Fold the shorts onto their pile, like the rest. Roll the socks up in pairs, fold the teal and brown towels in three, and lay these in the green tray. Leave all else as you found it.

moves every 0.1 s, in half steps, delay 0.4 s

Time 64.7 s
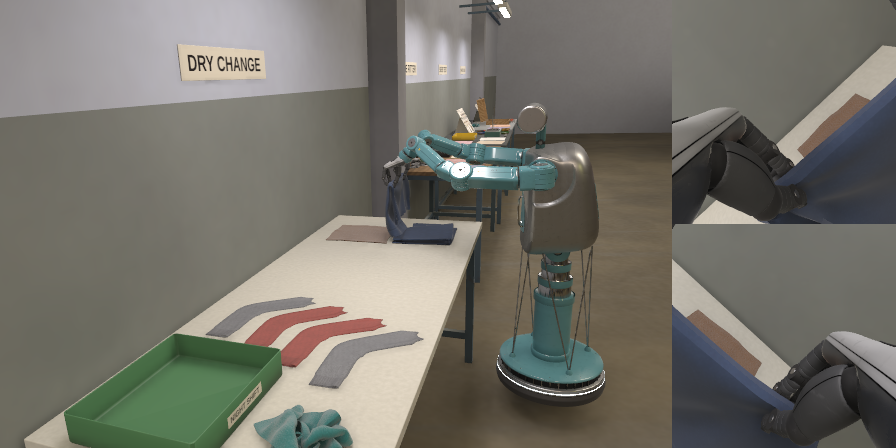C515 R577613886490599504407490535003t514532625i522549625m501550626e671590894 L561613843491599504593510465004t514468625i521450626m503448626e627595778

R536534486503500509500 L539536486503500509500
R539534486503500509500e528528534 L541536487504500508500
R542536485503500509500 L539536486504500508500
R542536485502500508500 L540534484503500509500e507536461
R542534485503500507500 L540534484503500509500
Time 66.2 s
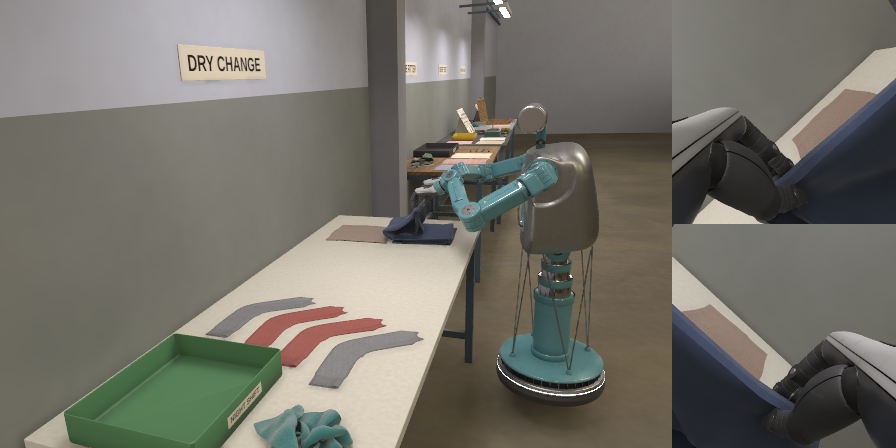C515 R605641876465593513413463533003t514532625i522549625m501550626e691618916 L589641832465593513587537467003t514468625i521450626m503448626e631631750

R530528489504500505500 L530526489503500507500
R527526489502500504500 L527524489501500506500
R526524491502500504500 L526524491502500504500
R523520491502500504500 L523522491501500503500
R520518492502500504500 L520518492501500503500
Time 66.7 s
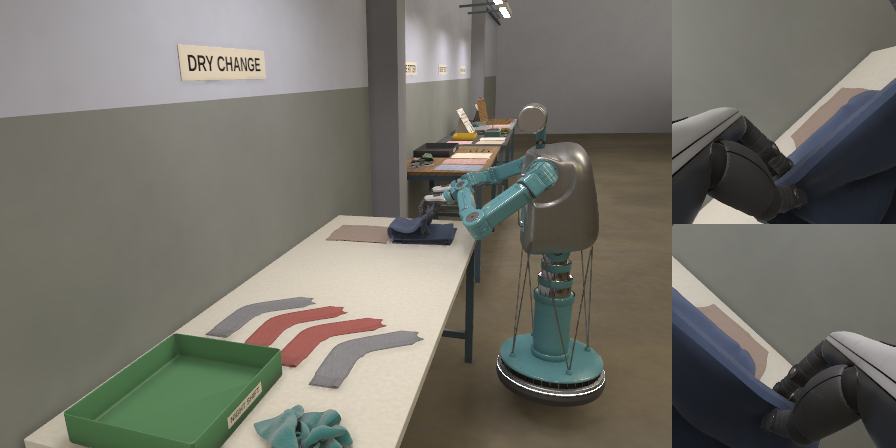C515 R613648873460590515416457532003t514532625i522549625m501550626e697623917 L597649830460590515585543468003t514468625i521450626m503448626e635637744

R512510496501500503500 L511510495501500503500
L504504498
hold
hold
hold
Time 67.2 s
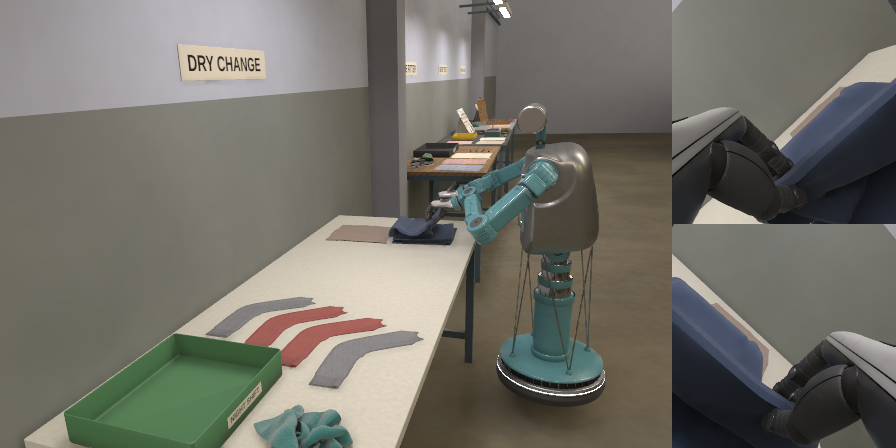C515 R620655870456588517417453531003t514532625i522549625m501550626e700628917 L604655827457589517583546469003t514468625i521450626m503448626e639642740

hold
R508508496 L509506497
R518514491501500503500 L519514494501500503500
R527520489502500504500 L526520491
R531522490e514512500 L530522489502500504500
R535524488501500503500e514512500 L533524487
R536524486501500503500 L536522486501500503500
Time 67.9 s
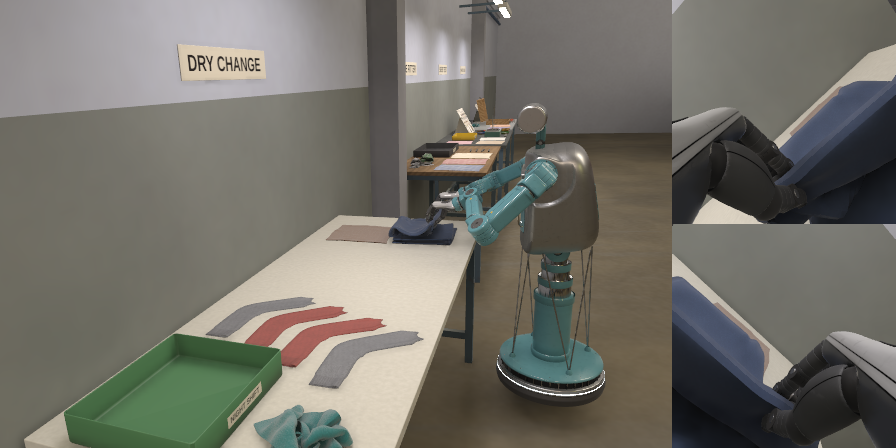C515 R621656870456588517417453531003t514532625i522549625m501550626e701629917 L605656827456588517583547469003t514468625i521450626m503448626e639642740

R533522487 L533522487
R532520488 L532520488e511510491
R530516489 L530516489e510506492
R526514491 L526512491e509506494
R516508494 L515508496
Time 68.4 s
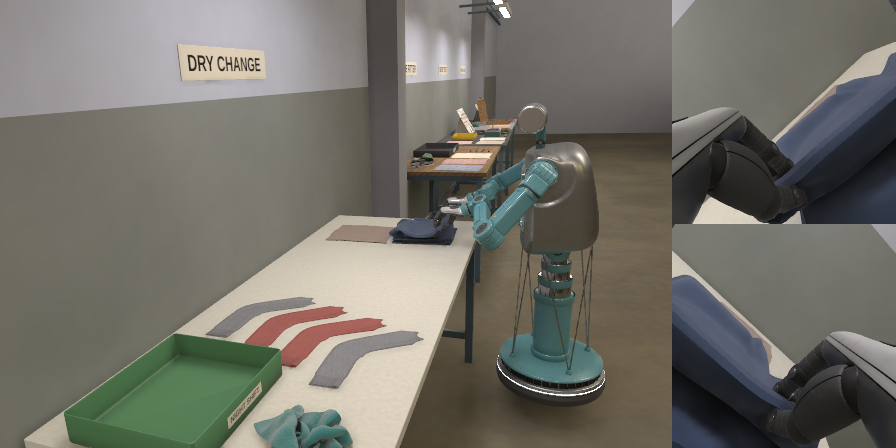C515 R629662867453587518419450531003t514532625i522549625m501550626e705633917 L613662823454587518581550469003t514467625i521450626m503448626e644646736

hold
hold
hold
R491488503499500497500 L492486502499500497500
R484474506499500494500 L484474506497500493500i498522489
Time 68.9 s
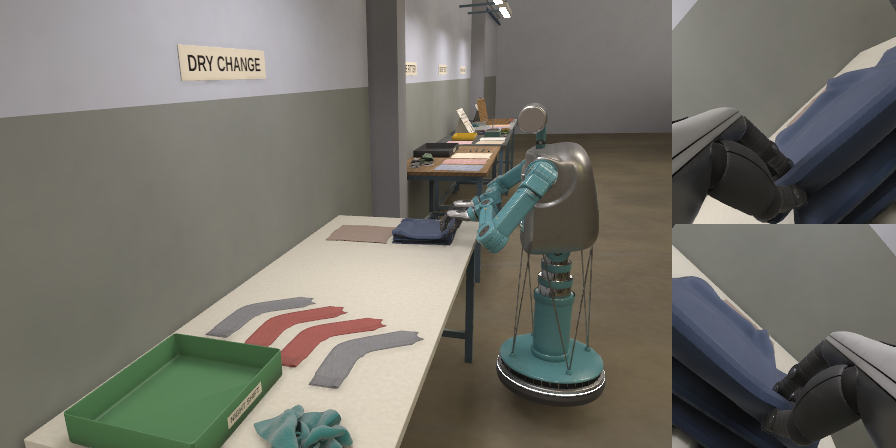C515 R635665864453587518419450531003t514532625i522549625m501550626e707636916 L619665821453587518581550469003t514467625i521449626m503448626e647649734

R477464509498500492500 L477466509496500492500
R474460509497500491500 L474462509496500492500
R472458510495500489500e475466507 L472458510497500491500
R470456511495500489500 L469456510498500489500
R468452512495500489500 L468452512495500489500
R465452512495500489500 L468450512495500489500
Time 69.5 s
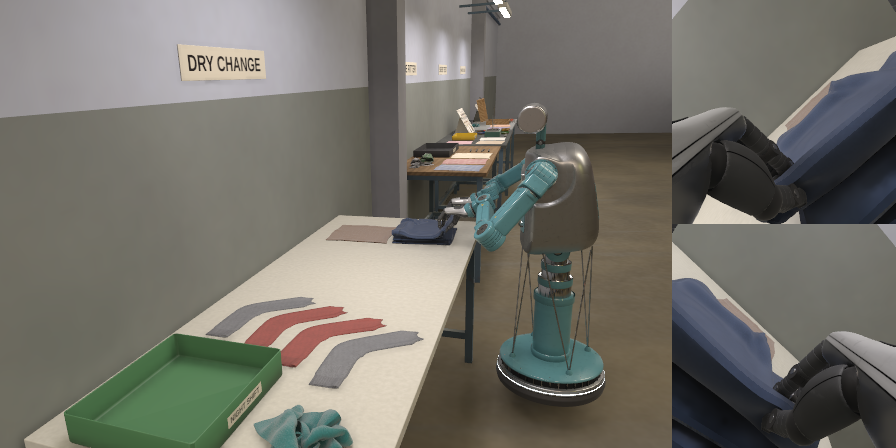C515 R633661865457588517417453531003t514532625i522549625m501550626e705634917 L616661822457589516583546469003t514467625i521449626m503448626e644647736

R464448514497500491500 L465448512497500491500e469464527
R464446514497498491500 L462446513497500491500e469460527
R462444513497498491500 L461444514497500491500e471460531
R461444514495500489500 L461444514497500491500
R459444513495500489500 L458444515495498489500
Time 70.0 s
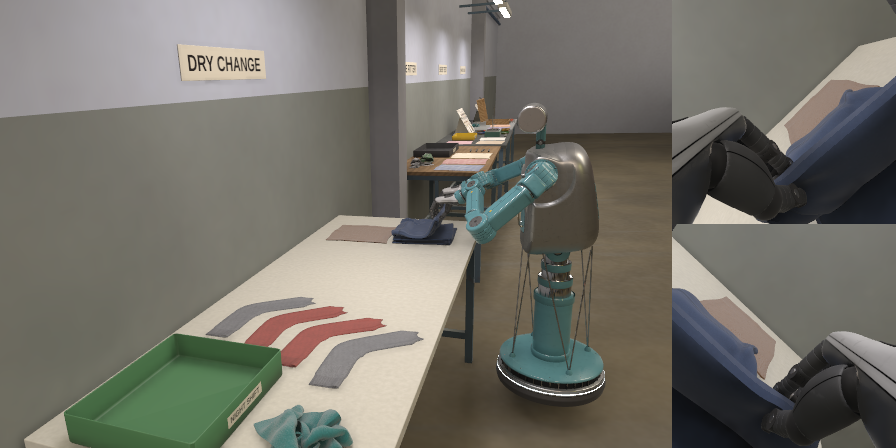C515 R625649868466593513413463533003t514532625i522549625m501550626e698626917 L609649825466593513587537467003t514467625i521449626m503448626e638640743

R458444515495500489500 L458444515495500489500
R457444517497500491500e472454488 L457446517498500489500
R454446517497500491500 L455448515498500489500
R454450517497500491500 L454452517497500491500
R454456517495500489500 L453456516497500491500
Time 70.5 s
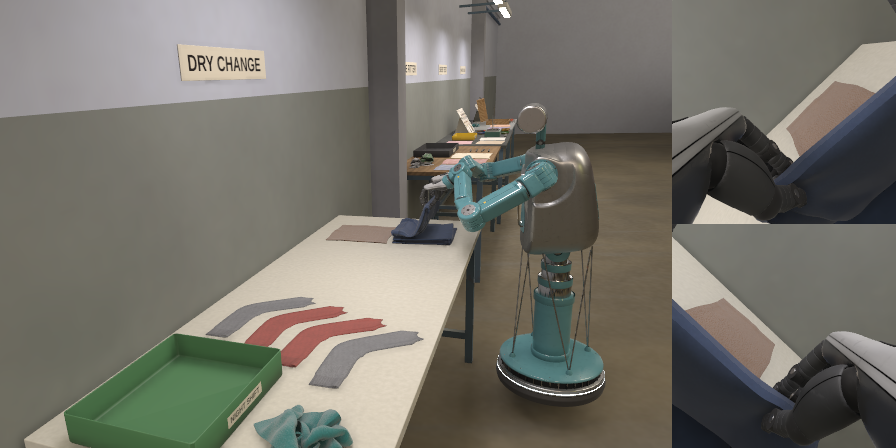C515 R615635872475596510410473534003t514532625i522550625m501550626e691616916 L598635829475596509590527466003t514467625i521449626m503448626e630630752

R452458518497500491500 L452458518497500491500
R452460518497500491500 L452458518496500492500
R452464518496500492500 L452462518496500492500e491442530
R452466518496500492500 L452466518497500493500e491434523
R452468518497500493500 L452468518497500493500e497438525
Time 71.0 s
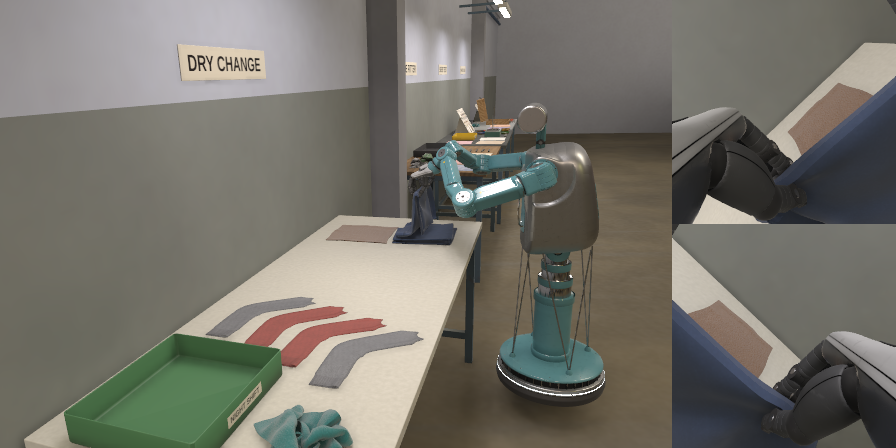C515 R603622876485599506407484534003t514532625i522549625m501550626e683605911 L587622833485599506592516466003t514467625i521449626m503448626e626618761

R454470517497500493500 L453470516498500492500e503444534
R457474517497500493500 L457474517497500493500
R458478515499500494500 L458478515499500494500
R464480514499500494500 L462480513499500494500
R469484510 L469484510
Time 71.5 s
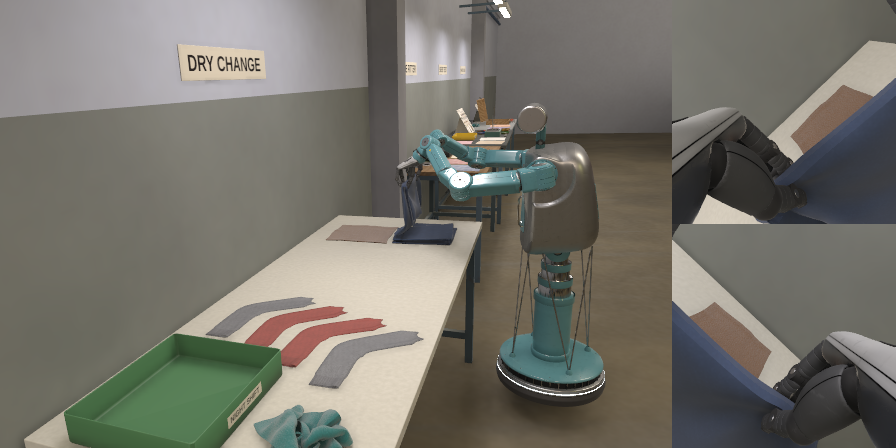C515 R590612881494600502406493535003t514532625i522549625m501550626e676595903 L574612838493600502593507465003t514468625i521450626m503448625e624602769

R481490506 L483490508498500499500
R493496503500502500500 L493496503
hold
hold
hold
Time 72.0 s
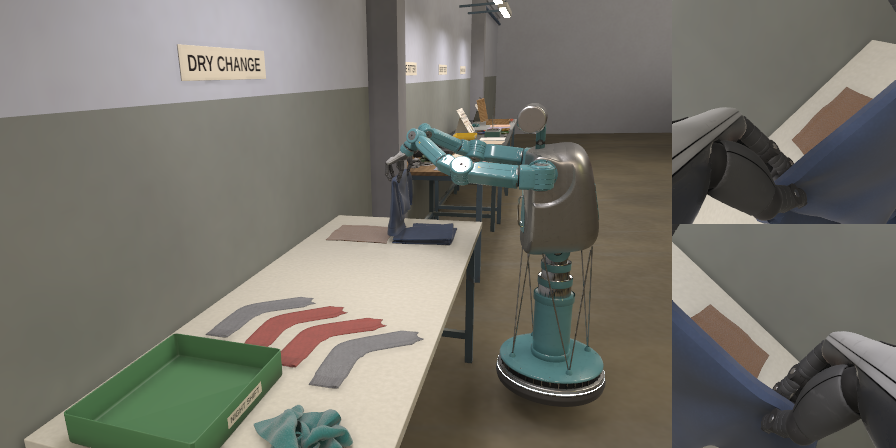C515 R580607885500600500406500535003t514532625i522549625m501550626e670585890 L564607842500600500594500465003t514468625i521450626m503448625e628588780

hold
R502500501
hold
hold
hold
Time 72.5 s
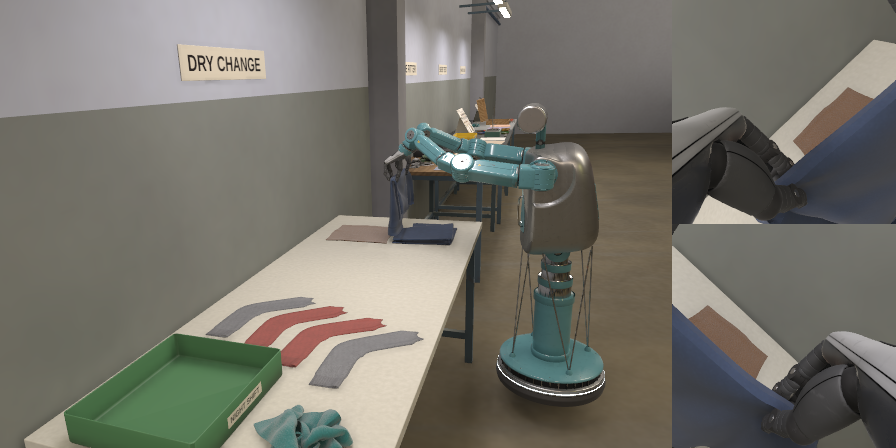C515 R579606885500600500406500535003t514532625i522549625m501550626e670584888 L563606842500600500594500465003t514468625i521450626m503448625e628587782

hold
hold
hold
B502500500
B511501500
